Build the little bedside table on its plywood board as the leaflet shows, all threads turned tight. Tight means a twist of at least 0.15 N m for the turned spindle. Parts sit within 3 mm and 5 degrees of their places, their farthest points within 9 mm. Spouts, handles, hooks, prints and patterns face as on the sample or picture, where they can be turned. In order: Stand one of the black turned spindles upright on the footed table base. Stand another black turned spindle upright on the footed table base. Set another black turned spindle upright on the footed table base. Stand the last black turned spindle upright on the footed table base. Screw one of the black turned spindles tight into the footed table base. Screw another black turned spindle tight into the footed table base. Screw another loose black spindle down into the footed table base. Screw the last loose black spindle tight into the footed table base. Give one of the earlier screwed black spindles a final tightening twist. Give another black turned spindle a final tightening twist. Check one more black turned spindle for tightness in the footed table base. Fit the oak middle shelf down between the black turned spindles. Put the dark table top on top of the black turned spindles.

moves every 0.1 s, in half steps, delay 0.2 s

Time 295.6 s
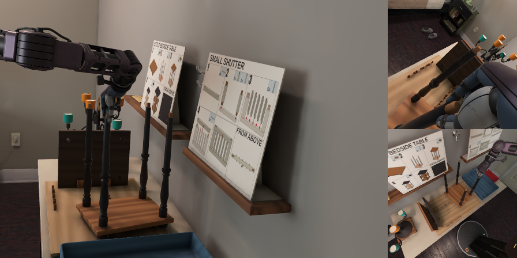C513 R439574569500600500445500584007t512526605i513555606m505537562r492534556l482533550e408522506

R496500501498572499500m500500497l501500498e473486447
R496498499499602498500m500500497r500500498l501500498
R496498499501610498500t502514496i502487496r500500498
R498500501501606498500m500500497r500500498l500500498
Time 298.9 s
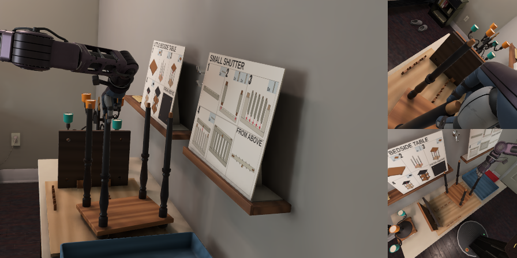C513 R439574569500600500450500587008t513525605i513556606m505537562r492534555l482533550e407522504

Rt501511496i502488497m500500497r499500497l500500498
R496500501498504499500t501514495i502486495l501500498
R498500501498530499500m500500497e487490473
R496498501499572498500t502515495i502486495m500500497r500500498l501500498
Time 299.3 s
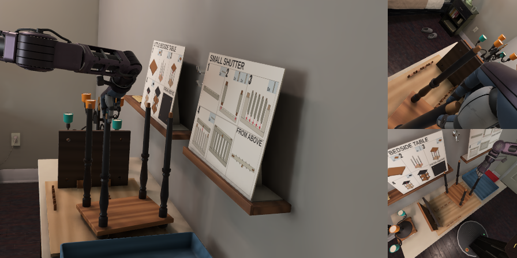C513 R439574569500600500445499584006t512527605i513554606m505537561r491534554l482533550e408523506

R496498501501602498500i502487496r500500498
R496498501501610498500m500500497r500500498l500500498
R498498501500606500500e469472456
R497498503502598501500i502486496m500500498r500500498l500500498
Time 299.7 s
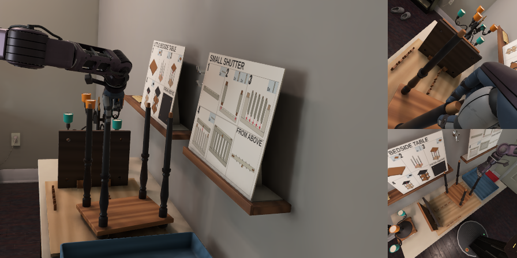C513 R439574569500600499482501598005t512527604i513553605m505537557r491534552l483533547e403521497

R497498503502594501500m500500498
R497500503500594500500
R499500502500598500500m500501498r500501498l500501499
R499498502501604498500
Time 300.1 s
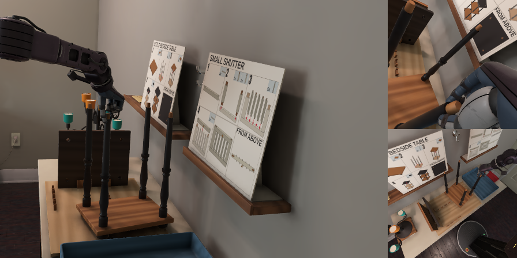C513 R438574569500600499547501588005t512528604i514554605m505537555r492534550l482533545e399516491

R499498502501612498500
R501498502501598498500t502508498i500492498e533496551
R501498502501556498500t500501500i500499500m500499501r500499501
R499498502500498500500t500498500i500502500l500499500
